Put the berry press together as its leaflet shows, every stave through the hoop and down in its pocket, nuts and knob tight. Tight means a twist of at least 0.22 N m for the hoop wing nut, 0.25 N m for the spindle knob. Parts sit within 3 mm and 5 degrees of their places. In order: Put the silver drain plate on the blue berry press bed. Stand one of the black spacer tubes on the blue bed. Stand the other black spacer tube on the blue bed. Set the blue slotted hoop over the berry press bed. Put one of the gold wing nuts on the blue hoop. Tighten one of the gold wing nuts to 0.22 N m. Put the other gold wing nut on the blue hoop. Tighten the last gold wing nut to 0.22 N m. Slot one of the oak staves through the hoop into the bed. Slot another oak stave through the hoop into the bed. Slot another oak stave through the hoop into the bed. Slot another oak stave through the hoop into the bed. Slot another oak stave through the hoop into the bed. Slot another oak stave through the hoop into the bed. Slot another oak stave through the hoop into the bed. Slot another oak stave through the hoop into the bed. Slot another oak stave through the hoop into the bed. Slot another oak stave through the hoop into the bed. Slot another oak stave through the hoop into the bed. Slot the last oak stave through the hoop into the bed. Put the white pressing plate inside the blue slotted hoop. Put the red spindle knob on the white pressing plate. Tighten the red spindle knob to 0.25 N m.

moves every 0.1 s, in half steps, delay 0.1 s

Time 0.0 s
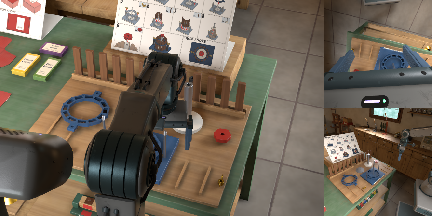C542 R501729470500600501400500501110e484653385

hold
R500496500
R500482500e500482500
R500466500e500464500
R500450500e500452500
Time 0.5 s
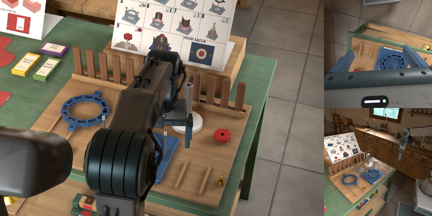C542 R501727470500600501400500501110e484652385

R500444500e500454498
R500446500e500456498
R500456500e500456500
R500458500e500456500
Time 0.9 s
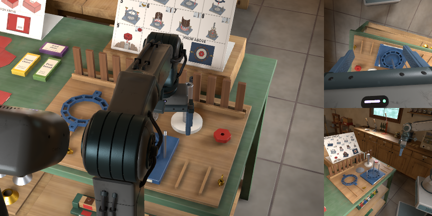C542 R501716469500600501400500501110e484643384

R500458500e500456500
R500462500e500456502
R500476500e500464502
hold
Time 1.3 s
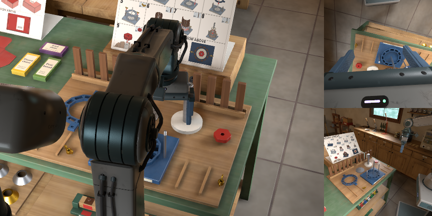C542 R501707470500600501400500501110e484632385

hold
hold
hold
hold
B500500502
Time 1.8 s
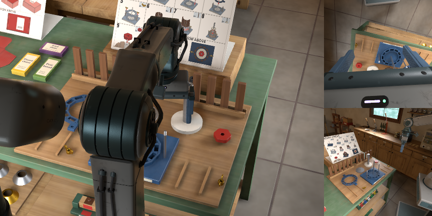C542 R501707470500600501400500501110e484632385

R500500500 B500500509
B500500521
B500500533
R498500500 B500500544
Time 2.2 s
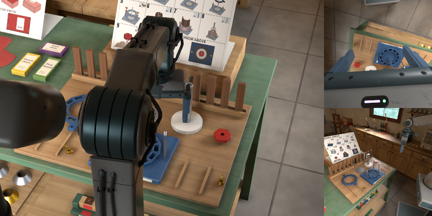C542 R497708470500600501400500498110e484632385

B500500553
B500500561
B500500568
B500500575
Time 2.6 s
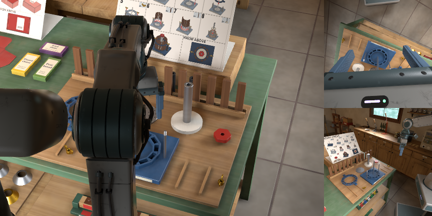C542 R481708471500600501402500482110e481632385

B500500580
R498500500 B500500584
B500500585
B500500586
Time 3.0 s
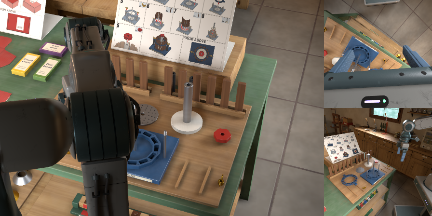C542 R458708468500600501408500461110e478632384

B500500585
B500500583
B500500579
B500500573
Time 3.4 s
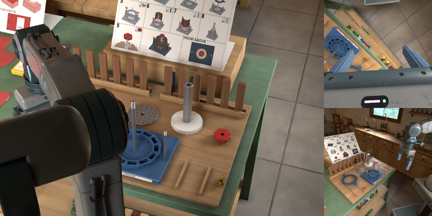C542 R435708459500600501420500440110e474632382

B500500566
B500500558
B500500548
R502500502 B500500538
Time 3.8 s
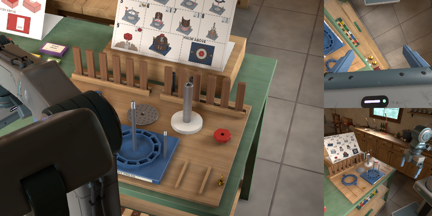C542 R419708449500600501432500427110e471632380

B500500528
B500500517
R502498500 B502500506
B510500500
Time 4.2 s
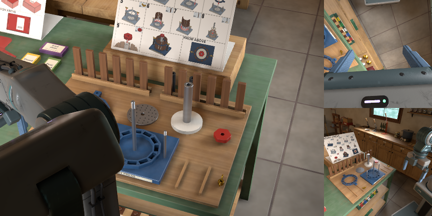C542 R414708444500600501438500422110e470632379

R500500502 B524500499
B540500499
B552500499
B560500500
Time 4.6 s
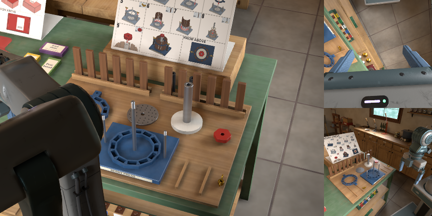C542 R405707451500600501437500422110e464632384

B562500500
B560500500
B554500500
B544500500
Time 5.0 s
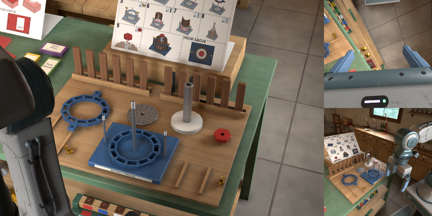C542 R384708469500600500437500422110e440632403

B530500500
B514500500
B503500497
B501500490
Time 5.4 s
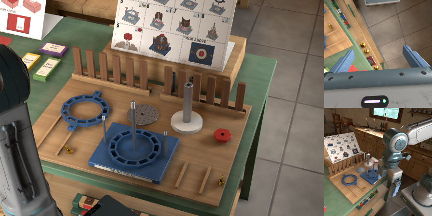C542 R377708474500600500437500422110e434632408

B503500480
B506500470
R502500502 B508500461
B510500453
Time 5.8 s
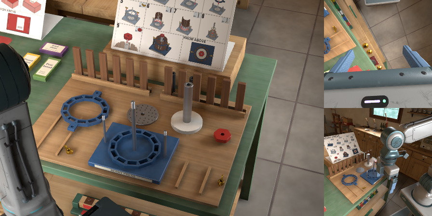C542 R382707480500600501432500427110e433632410

B512499446
B514499440
B515499434
B516499429
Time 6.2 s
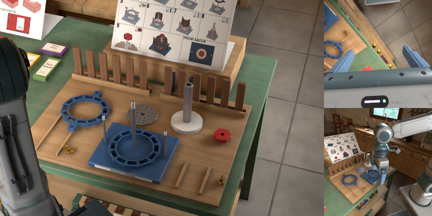C542 R391707491500600501422500437110e432632414

B517499423
B518499419
B518498415
R502500500 B519498412
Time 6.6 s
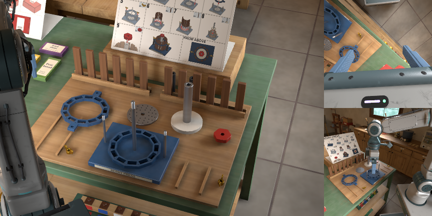C542 R410707508500600501409500458110e431632424

B519498411
B520498412
B520498412
B519498413
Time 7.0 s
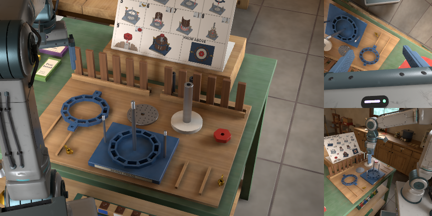C542 R431707518500600501402500479110e432632430

B518498415
B518498418
R500500500 B518498423
B516498428
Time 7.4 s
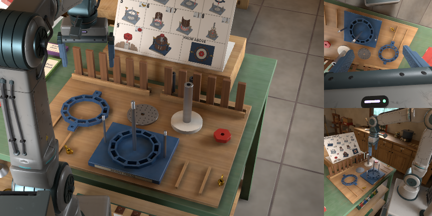C542 R458707524500600501400500506110e436632440

B515499433
B513499439
B512499446
B510499452
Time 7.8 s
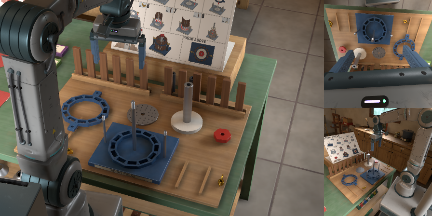C542 R474708524500600500402500522110e439632444

B509499460
B507499468
R498500500 B505499477
B503499486
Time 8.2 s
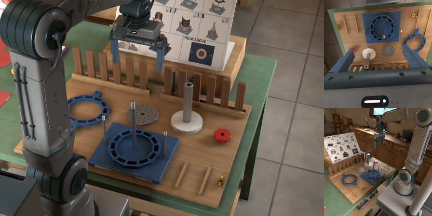C542 R486708522500600500406500533110e443632448

R498500500
hold
hold
hold
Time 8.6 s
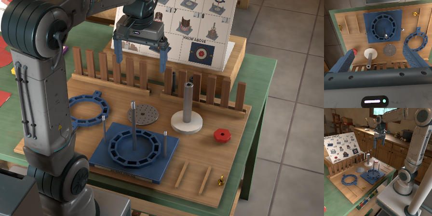C542 R487708522500600500406500534110e443632448

R501510512506492499500 B500500500
R502526528512482497500
R500552544516472495500
R501572556520468496500
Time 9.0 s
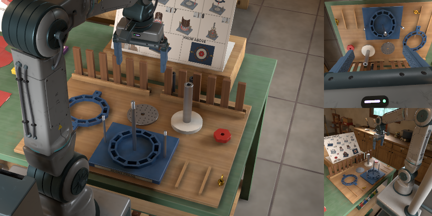C542 R487711526501600506403500526110e443632448

R501584562522466496500
R501590564524466498500
R499592564524466498500
R499592562524468500500
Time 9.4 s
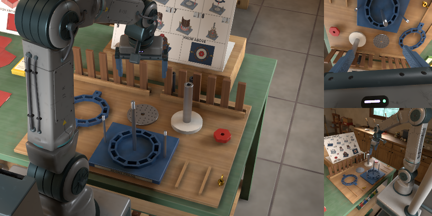C542 R487728539500598521400500502110e447632456

R497590560522468502500
R497590560522468502500
R499592560522468504500
R497592560522468504500
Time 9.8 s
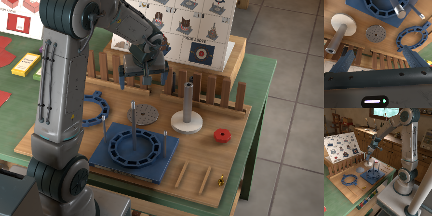C542 R486747551493594535402500479110e455635470

R497592560522468506500
R495592558521468508500
R497590556521470510500
R497590556521470510500
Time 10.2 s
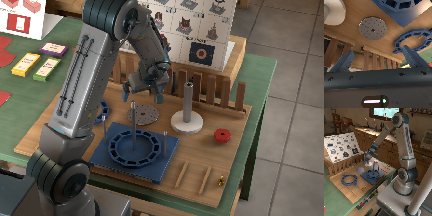C542 R486766563480587544409500458110e473645484

R495588554521470512500
R494584550519470512500
R495568538515476509500
R496550526511482507500
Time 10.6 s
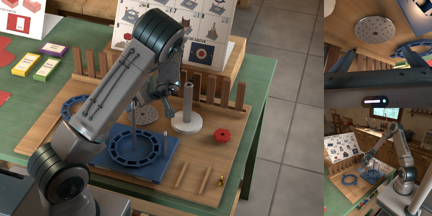C542 R485785574463579549421501439110e501669493

R497526512
R500510504
hold
hold
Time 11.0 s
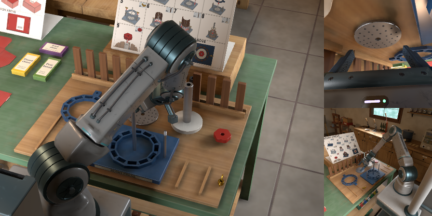C542 R484789575460577549423501436110e505673494

R500512500500500502500
R496524502
R496532502
R498528500502500502500
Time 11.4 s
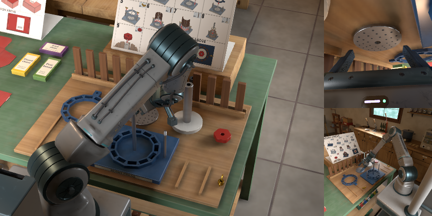C542 R484793576459577549423500436110e507677495

R500520498
R500510500500500500500
R498504502
R498500500500500500486
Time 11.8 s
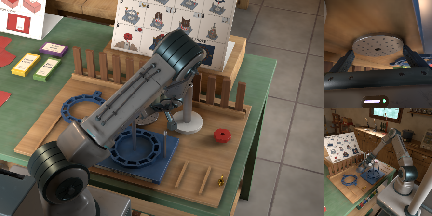C542 R484796576458576550424500436110e509680495

hold
R500500500
hold
R500496500500498500500
R500478498500492500500
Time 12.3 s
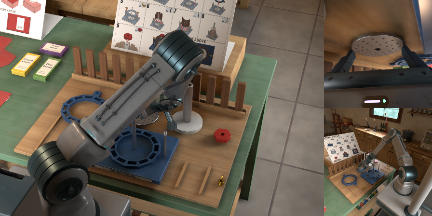C542 R484796576458576550423500436105e509680495

R498456498500484500500
R497430494500472500500
R495410492500460500500
R495402486500452500500e448446502
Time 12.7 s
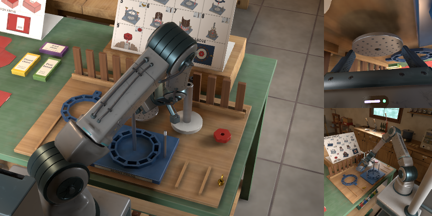C542 R483788575453576545431500428105e504674495

R496402482500450500500
R496404478500448500500
R496406472498448500500
R495410463500448500500
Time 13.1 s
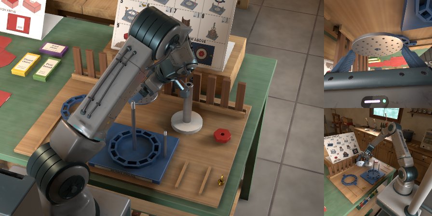C542 R482768572441576527459501409105e495664494

R495414459500448500500
R496420450500448500500
R495424443500448500500
R494432429500448502500
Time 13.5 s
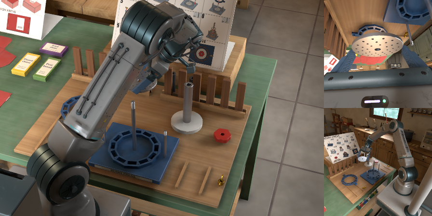C542 R481749562436577501499500400105e490658491

R495440417500448502500
R494450407500448500500
R492456401500448500500
R494466403498450500500
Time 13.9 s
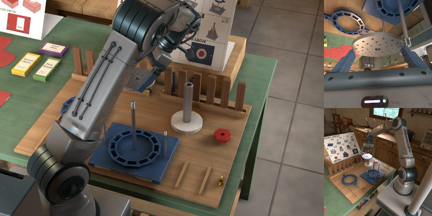C542 R480737545440577478535500406105e485651484

R497474413498452502500
R497488436500460502500
R499500460500472500500
R500506480500484500500
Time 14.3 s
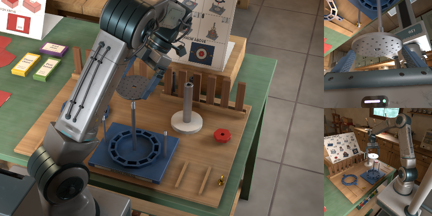C542 R479733530449577462559500419105e482647479

hold
hold
hold
R498512500
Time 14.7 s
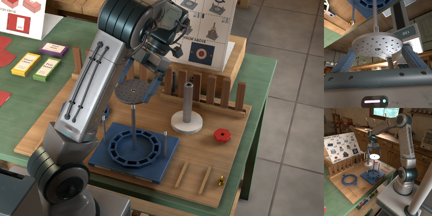C542 R479734527451577459565500424105e481647479

R498526500
R496534498498500502500
R496532498
R498524500
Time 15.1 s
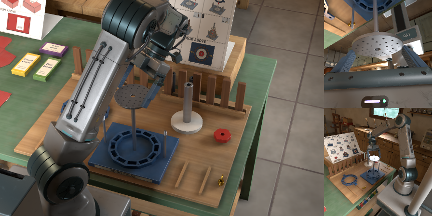C542 R478739527451576458565500424105e483648481

R500516500
R500512500
R500510500
hold
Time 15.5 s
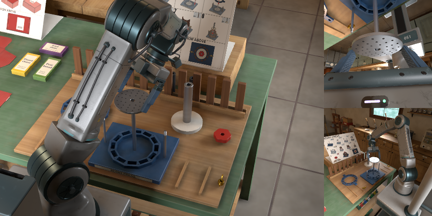C542 R478743527451576458565500424105e485650482

hold
hold
R500522500
R500548500
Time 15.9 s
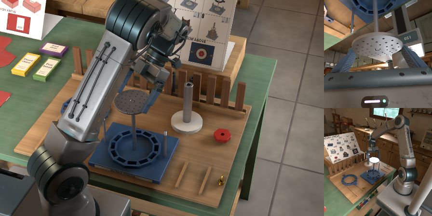C542 R478745527451577458565500424105e485650483

R500574500
R500588498
R500596500e529544539
R500598500
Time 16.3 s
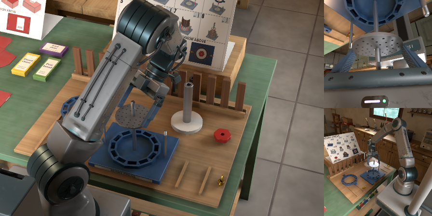C542 R478762527450576458565500424105e491658489

R500596500
R500592500
R500578500
R500560500
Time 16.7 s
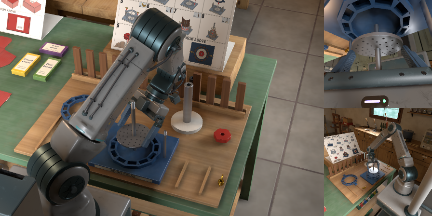C542 R478779527451576458565500424105e496666495

R500542500
R500528500
R500514500
hold
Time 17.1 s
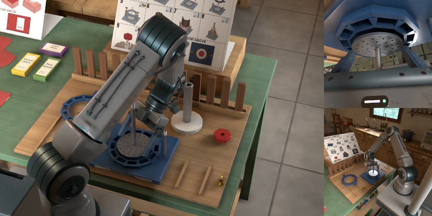C542 R478787527451576458565500424105e500672499

hold
hold
R500500500500500500510
hold
hold
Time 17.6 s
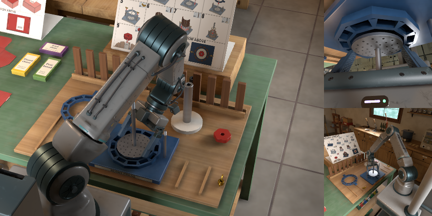C542 R478787527451576458565500424110e500673499

hold
R506490504
R517474513
R524460524502506500497
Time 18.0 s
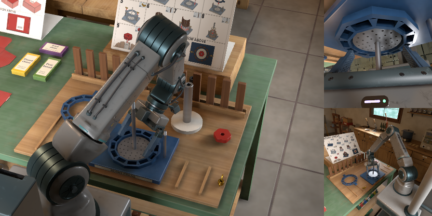C542 R479786528451576458565500424110e500673499

R521454534502518496500
R519452542505532492494
R514448549507544491500
R515448555507550489495
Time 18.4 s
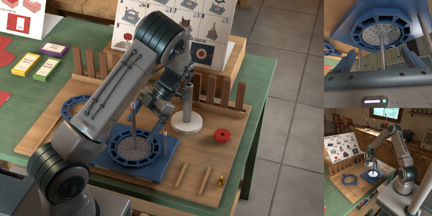C542 R484775537447580471548500412102e498666494

R517448560505554486500
R519452564503554486494
R521454564503554486500
R524456566503554486494
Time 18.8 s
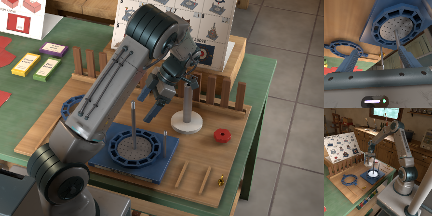C542 R487765549448585494512500401091e493659490

R526458570501556484500
R528462573499558484493
R528464577497558484500
R531468579495560486493
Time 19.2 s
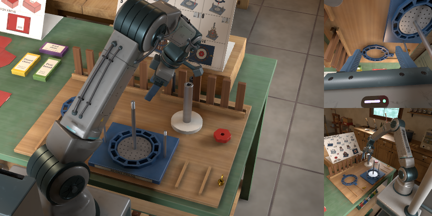C542 R492758562458590510477500403078e488656489

R533472581493560485500
R535478583491562485493
R535482585491562485500e459514553
R535488585489564485493
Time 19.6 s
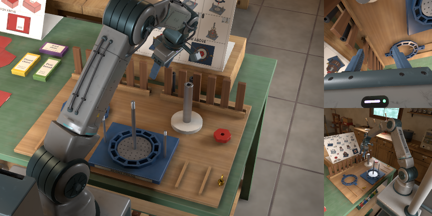C542 R500752581476595521434500425064e480657498

R533496579487564487500
R530508571485566489495
R529518563485568491500
R524530554483568493497
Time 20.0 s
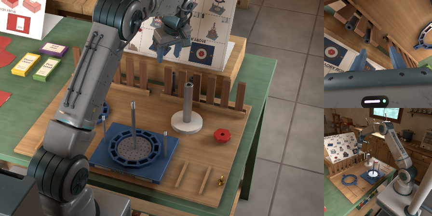C542 R506752594491598519410500457052e474662508

R522540546482568494500
R517554536482570496500
R512564525482570498500
R507566515484560501500
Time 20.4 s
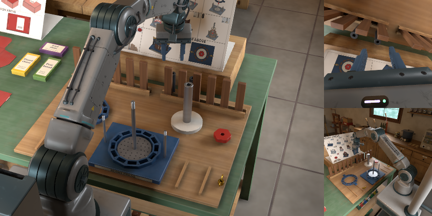C542 R510761603501600508400500504049e470676522

R505558506488546501500
R502540500494530501497
R500518500498514502500
R498504500
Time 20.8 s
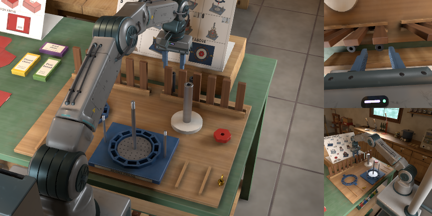C542 R511771604501600500406501533046e470689529

R500500500500500500500
hold
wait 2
R498520500
R496542502
